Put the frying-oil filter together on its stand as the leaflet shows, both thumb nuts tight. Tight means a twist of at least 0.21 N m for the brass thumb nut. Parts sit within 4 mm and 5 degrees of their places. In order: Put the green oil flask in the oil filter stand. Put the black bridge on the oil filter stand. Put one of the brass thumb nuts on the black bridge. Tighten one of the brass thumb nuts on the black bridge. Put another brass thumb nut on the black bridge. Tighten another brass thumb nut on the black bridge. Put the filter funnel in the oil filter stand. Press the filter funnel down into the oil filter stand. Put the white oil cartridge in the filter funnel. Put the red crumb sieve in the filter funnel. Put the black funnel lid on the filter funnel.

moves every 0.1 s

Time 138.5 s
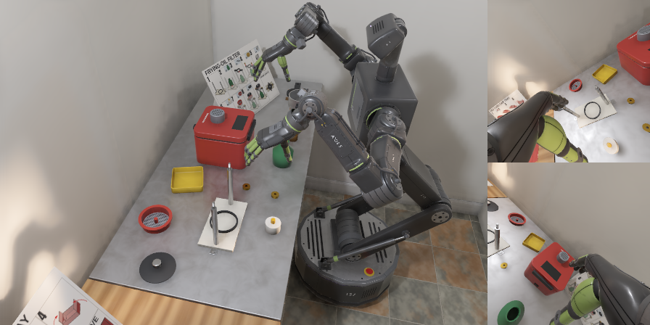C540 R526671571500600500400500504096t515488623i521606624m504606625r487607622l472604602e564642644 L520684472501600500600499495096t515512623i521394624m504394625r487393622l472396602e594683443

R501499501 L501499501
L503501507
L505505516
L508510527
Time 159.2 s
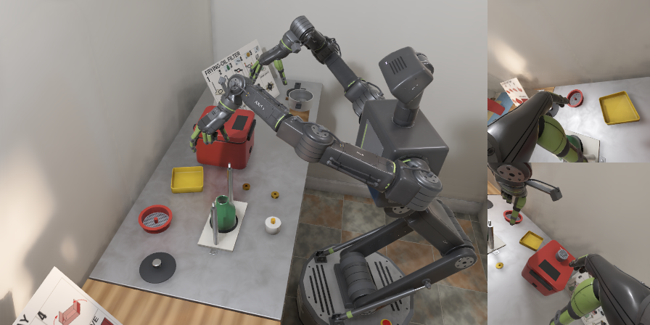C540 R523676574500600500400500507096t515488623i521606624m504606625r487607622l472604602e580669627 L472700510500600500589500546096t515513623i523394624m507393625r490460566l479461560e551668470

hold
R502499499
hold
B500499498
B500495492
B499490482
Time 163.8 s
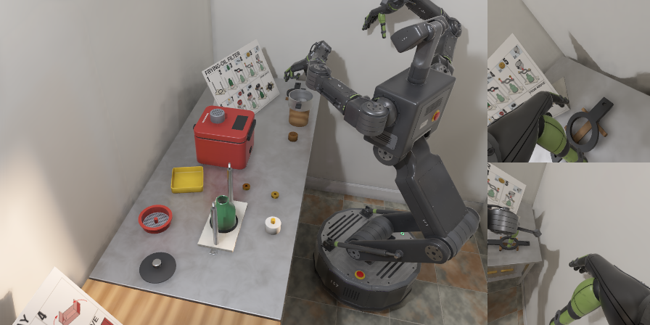C540 R646676693500600500444500583096t515488623i521606624m504606625r487607622l472604602e723669680 L564742693500600500591500459096t515513623i523394624m507393625r490460566l479461560e573690606

hold
hold
hold
L499506497500501500500
L497515496500502500500
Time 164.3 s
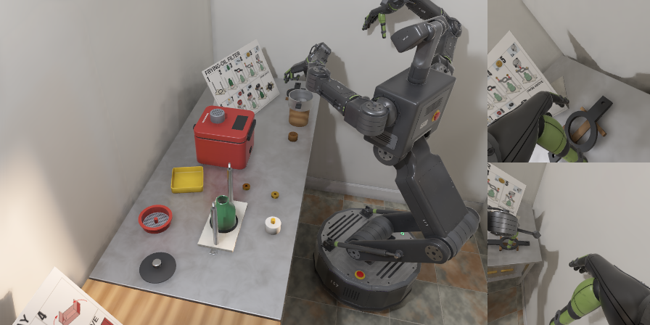C540 R646676693500600500444500583096t515488623i521606624m504606625r487607622l472604602e723669680 L564744693500600500591500458096t515513623i523394624m507393625r490460566l479461560e573692606

L496522496
L497524497500501500500
L498521497
L500515498
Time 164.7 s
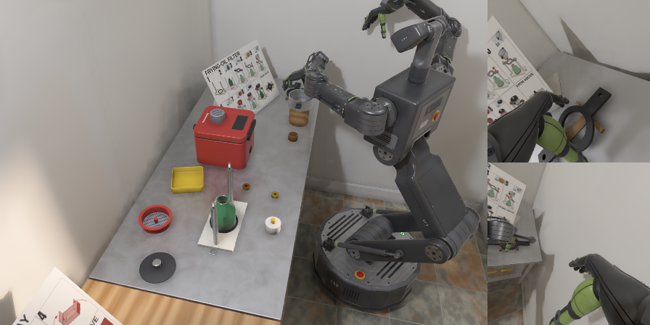C540 R646676693500600500444500583096t515488623i521606624m504606625r487607622l472604602e723669680 L563755692500600500590500457096t515513623i523394624m507393625r490460566l479461560e572697605

L500507499
hold
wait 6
Lt500495501i500505501m500506500
hold
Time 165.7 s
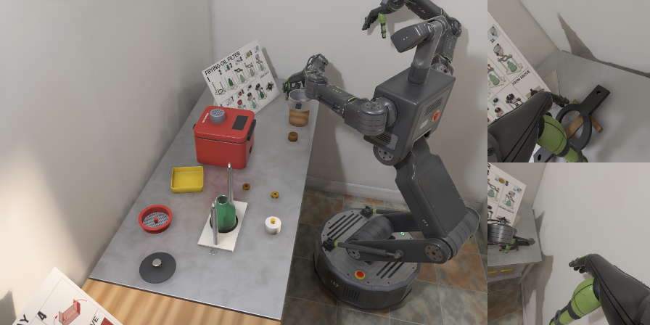C540 R646676693500600500444500583096t515488623i521606624m504606625r487607622l472604602e723669680 L563757692500600500590500457096t515512623i523396625m507395625r490460566l479461560e572699606

Lt500494501i500506500m500506500
Lt500494501i500505500m500506500
Li500505500m500506501
Lt500501500i500501500m500506500
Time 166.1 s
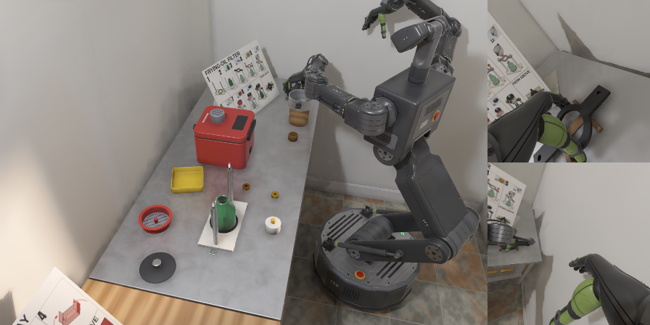C540 R646676693500600500444500583096t515488623i521606624m504606625r487607622l472604602e723669680 L563757692500600500590500457089t515506624i523403625m507402625r490460566l479461560e572699606

Lt500495502i500504501m500503500
Lt501480504i500510501m499509500r500499498l500500498
Lt501465503i499517501m499514499r500500497
Lt501464502i499518501m500517499r500500497l501500497
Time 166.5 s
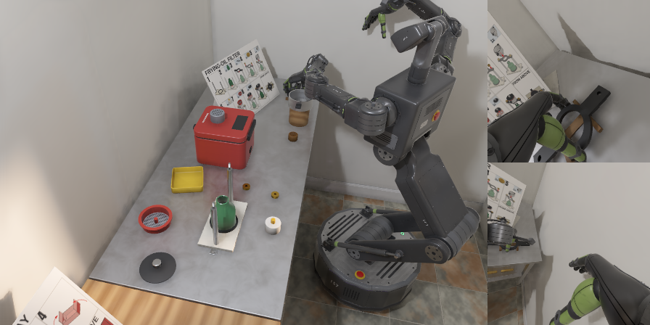C540 R646676693500600500444500583096t515488623i521606624m504606625r487607622l472604602e723669680 L563757692500600500590500457085t515504625i523404625m506404625r490459564l479461558e572699606

L500492499t501465501i499519501m500518499r500500497
L500481499r500500497l501500498
L500467498r500500497l500500498
L500456498r500500497l500500498e497476499
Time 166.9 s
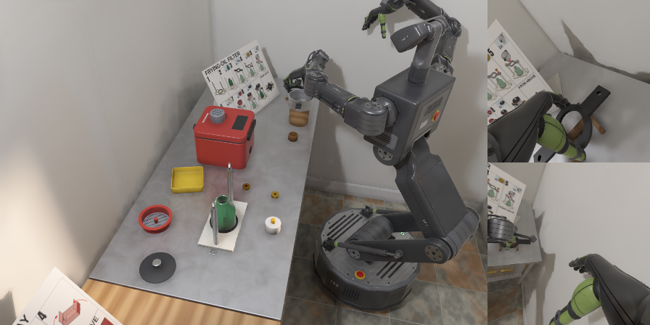C540 R646676693500600500444500583096t515488623i521606624m504606625r487607622l472604602e723669680 L563749692500600500590500457084t515503626i523404625m507404625r490460561l479461555e571695605

L499449497e499472499
L499446495r500499497l500499498e499470497
L495448488
L490453478
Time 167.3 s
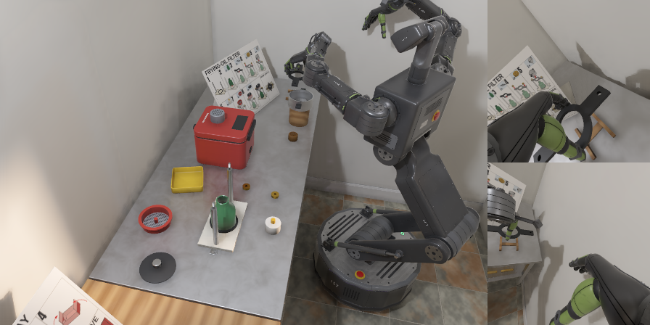C540 R646676693500600500444500583096t515488623i521606624m504606625r487607622l472604602e723669680 L562727690500600500590500457084t515503626i523404625m507404625r490459558l479460553e569682603

L483463468r500499499l500499498
L478474459
L476484454
L475491452i499520501r499499499e463495459
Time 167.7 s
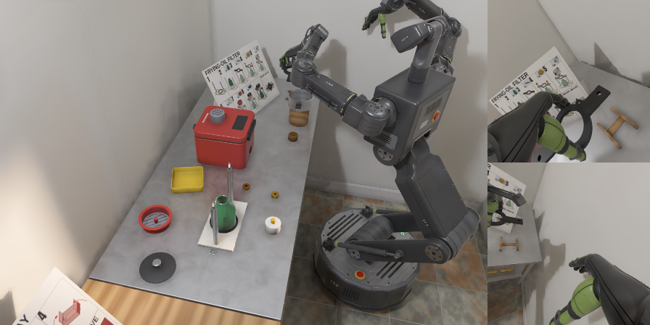C540 R646676693500600500444500583096t515488623i521606624m504606625r487607622l472604602e723669680 L554715674500600500590500457084t515503626i523404625m507404625r490458557l478459551e553677590

L476493451e467496458
L476494451e470500456
L475495451e474501456
L474494451e477502454
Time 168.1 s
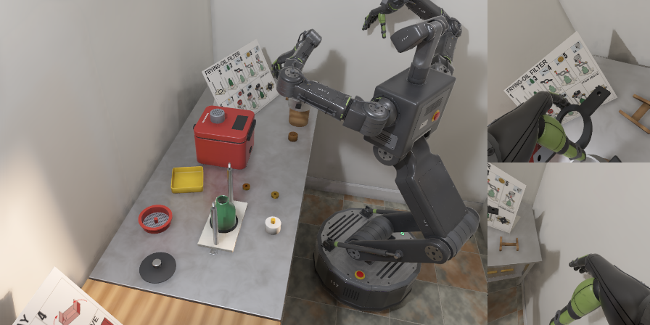C540 R646676693500600500444500583096t515488623i521606624m504606625r487607622l472604602e723669680 L544713653500600500590500457084t515503625i524405625m507404625r490458556l478459551e540676570

L475494451e481501453
L475494451e484502451
L475494452e488502451
L475493452
